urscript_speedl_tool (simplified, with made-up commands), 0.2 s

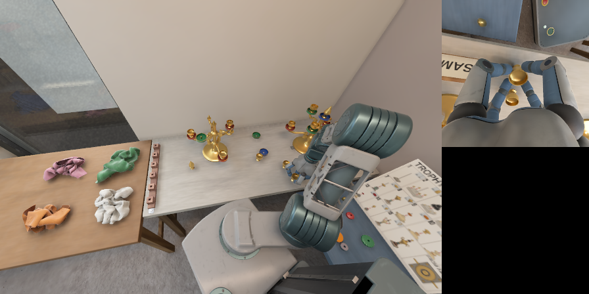R 393 715 389, 0 100 0, -91 0 41, 33, tips 0 -22 156, 30 0 157, 0 30 157, -23 0 156. Base. Head -33 51. Camera 1549, 0 77 63, 100 0 0

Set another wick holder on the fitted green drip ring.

speedl(in_tool([0.026, 0.145, -0.147, 0.00, 0.00, 0.00]), a=5)
rq_move(226)
set_thumb([0.000, 0.006, -0.005])
set_index([-0.016, 0.000, -0.010])
set_middle([0.000, -0.015, -0.010])
set_ring([0.011, 0.000, -0.010])
set_base([0.000, 0.000, 0.00])
set_head([0.00, 0.00])
